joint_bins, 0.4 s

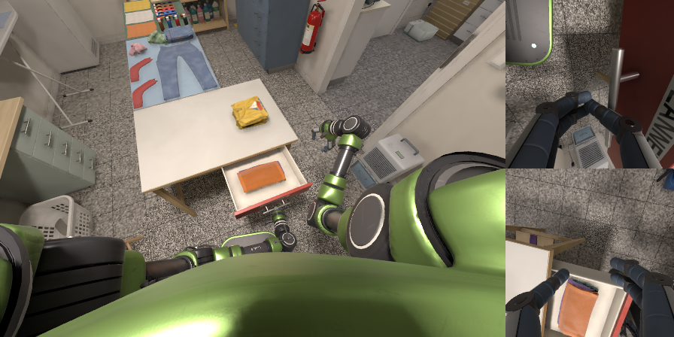R joints 32 11 105 37 -87 123, 539 -420 932, 14 -3 -99, -85 -51 -11, 59, tips 0 -38 146, 12 37 147, -12 38 147. L joints -85 2 71 -67 -77 -70, 268 -169 711, 41 -11 -90, 91 7 41, 0, tips 0 1 144, 12 -6 146, -12 -6 146. Torso joints 648. Base. Head -9 63. Camera 94 -12 1634, 45 -7 -89, -15 -99 0

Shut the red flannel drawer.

128 128 128 128 128 128 119 128 128 128 128 128 128 128 128 128 142 128 123 115 141 130 0 128 128 128 128 128 128 128 128 128 128 128 128 128 128 128
